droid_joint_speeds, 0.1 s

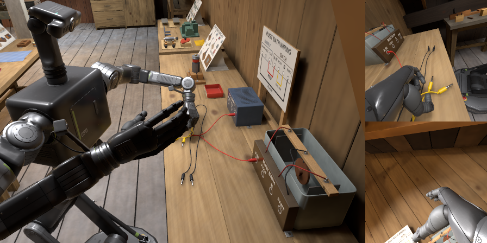R joints 51 83 -37 133 -34 -10 -160, 401 -177 523, 25 96 9, 86 -26 43, 96, tips 15 -12 123, 21 106 124, 4 106 125, -13 107 122, -28 104 102. L joints -23 67 16 96 111 -76 -51, 281 413 61, -28 -25 -93, -64 77 -1, 16, tips 17 -25 106, 17 -68 107, 6 -43 74, -10 -40 66, -22 -39 60. Torso joints 357. Base. Camera 596 -674 840, -23 80 -55, 97 26 -3

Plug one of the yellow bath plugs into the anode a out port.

[0.00, 0.00, 0.00, 0.00, 0.00, 0.00, 0.00, 0.00, 0.000, 0.000, 0.000, 0.000, 0.000, 0.000, 0.000, 0.000, 0.000, 0.000, 0.000, 0.000, 0.000, 0.000, 0.000, 0.00, 0.00, 0.00, 0.00, 0.00, 0.00, 0.00, 0.83, 0.000, 0.000, 0.000, 0.000, 0.000, 0.000, 0.000, 0.000, 0.000, 0.000, 0.000, 0.000, 0.000, 0.000, 0.000, 0.000, 0.000, 0.000, 0.00]
